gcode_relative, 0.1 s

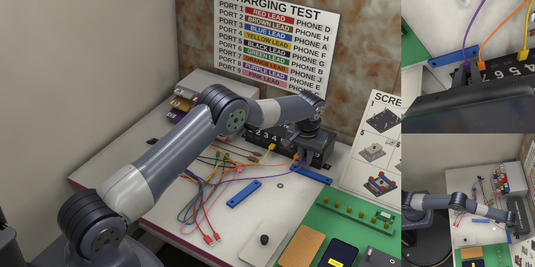R 721 -206 39, 17 -1 -99, 1 100 -1, 15. Base. Camera -325 -537 980, 65 44 -62, 55 -83 -2

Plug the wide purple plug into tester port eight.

G91 G1 X2.4 Y0.0 Z0.3 A0.0 B0.0 C0.0 S0.0
